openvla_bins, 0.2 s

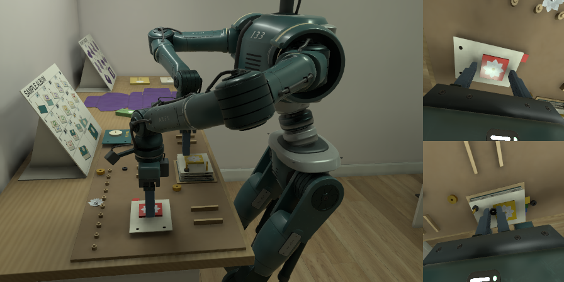R -76 27 1152, -4 93 36, -14 -36 92, 14. L -149 151 935, -3 93 36, -15 -37 92, 70. Base. Camera 527, 3 -93 -36

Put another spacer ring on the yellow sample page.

150 132 108 128 128 128 25 128 128 128 128 128 128 163 128 128 128
